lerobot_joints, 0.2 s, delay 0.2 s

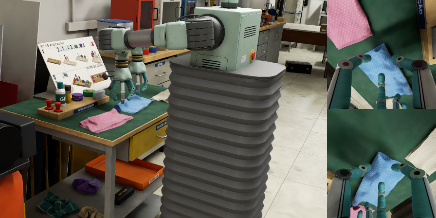R joints 80 34 -98 85 -123 92 17, 534 -206 853, -5 0 -100, -99 -13 5, 54, tips 0 -35 147, 30 17 147, -30 18 147. L joints 80 3 -101 72 -121 93 50, 510 -39 853, -5 0 -100, 99 12 -5, 54, tips 0 35 147, 30 -18 147, -31 -18 147. Torso joints 402. Base. Camera -470 1428 1382, 44 -85 -31, -88 -48 6
{"right_j1.pos": 79.6, "right_j2.pos": 34.4, "right_j3.pos": -97.9, "right_j4.pos": 84.8, "right_j5.pos": -122.7, "right_j6.pos": 92.3, "right_j7.pos": 16.7, "right_grip.pos": 38, "right_thumb_x.pos": 0.0, "right_thumb_y.pos": -35.3, "right_thumb_z.pos": 146.9, "right_index_x.pos": 30.2, "right_index_y.pos": 17.4, "right_index_z.pos": 146.6, "right_middle_x.pos": -30.3, "right_middle_y.pos": 17.6, "right_middle_z.pos": 146.8, "left_j1.pos": 80.3, "left_j2.pos": 3.0, "left_j3.pos": -100.6, "left_j4.pos": 72.2, "left_j5.pos": -121.1, "left_j6.pos": 92.8, "left_j7.pos": 49.6, "left_grip.pos": 38, "left_thumb_x.pos": 0.0, "left_thumb_y.pos": 35.0, "left_thumb_z.pos": 146.8, "left_index_x.pos": 30.3, "left_index_y.pos": -17.7, "left_index_z.pos": 146.9, "left_middle_x.pos": -30.7, "left_middle_y.pos": -17.8, "left_middle_z.pos": 146.7, "t1.pos": 402.3, "forward.pos": 0.0, "left.pos": 0.0, "turn_left.pos": 0.0}

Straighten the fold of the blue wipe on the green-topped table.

{"right_j1.pos": 77.7, "right_j2.pos": 33.3, "right_j3.pos": -97.9, "right_j4.pos": 81.9, "right_j5.pos": -122.9, "right_j6.pos": 90.4, "right_j7.pos": 16.0, "right_grip.pos": 38, "right_thumb_x.pos": 0.0, "right_thumb_y.pos": -34.9, "right_thumb_z.pos": 146.9, "right_index_x.pos": 29.9, "right_index_y.pos": 17.3, "right_index_z.pos": 146.5, "right_middle_x.pos": -30.0, "right_middle_y.pos": 17.6, "right_middle_z.pos": 146.8, "left_j1.pos": 78.4, "left_j2.pos": 2.1, "left_j3.pos": -101.1, "left_j4.pos": 70.2, "left_j5.pos": -121.8, "left_j6.pos": 91.2, "left_j7.pos": 49.6, "left_grip.pos": 38, "left_thumb_x.pos": 0.0, "left_thumb_y.pos": 34.5, "left_thumb_z.pos": 146.8, "left_index_x.pos": 30.0, "left_index_y.pos": -17.6, "left_index_z.pos": 146.8, "left_middle_x.pos": -30.2, "left_middle_y.pos": -17.4, "left_middle_z.pos": 146.6, "t1.pos": 402.3, "forward.pos": 0.0, "left.pos": 0.0, "turn_left.pos": 0.0}
